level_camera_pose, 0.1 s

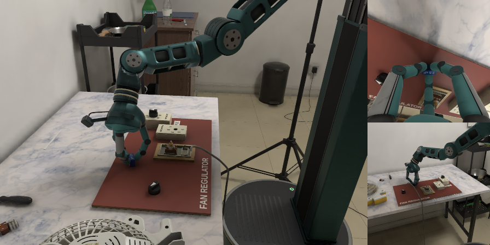R -142 450 649, 0 100 -1, 22 0 98, 14, tips 0 -14 151, 11 6 151, -17 10 152. Camera 1186, 1 47 88, 100 -1 0
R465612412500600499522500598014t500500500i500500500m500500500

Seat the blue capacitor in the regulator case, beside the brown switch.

R465611412500600499522500598000t500502499i495497497m509494496
